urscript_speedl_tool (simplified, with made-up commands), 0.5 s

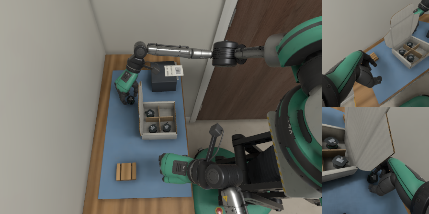R -126 766 486, 5 100 -7, -69 -2 -72, 26, tips 15 19 124, 15 75 125, 6 44 74, -10 40 66, -21 39 60. L 45 640 173, 4 97 25, 99 0 -15, 21, tips 15 -22 124, 15 -72 125, 6 -44 74, -10 -40 66, -22 -39 60. Base. Camera 799, 1 87 50, 100 -1 0

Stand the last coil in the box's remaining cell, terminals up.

right: speedl(in_tool([0.000, 0.000, 0.001, 0.00, 0.00, 0.00]), a=5)
right: rq_move(209)
right: set_thumb([0.001, 0.011, 0.000])
right: set_index([0.000, -0.013, 0.000])
right: set_middle([0.000, 0.000, 0.000])
right: set_ring([0.000, 0.000, 0.000])
right: set_little([0.000, 0.000, 0.000])
left: speedl(in_tool([0.000, 0.000, 0.000, 0.00, 0.00, 0.00]), a=5)
left: rq_move(199)
left: set_thumb([0.000, 0.000, 0.000])
left: set_index([0.000, 0.000, 0.000])
left: set_middle([0.000, 0.000, 0.000])
left: set_ring([0.000, 0.000, 0.000])
left: set_little([0.000, 0.000, 0.000])
set_base([0.000, 0.000, 0.000])
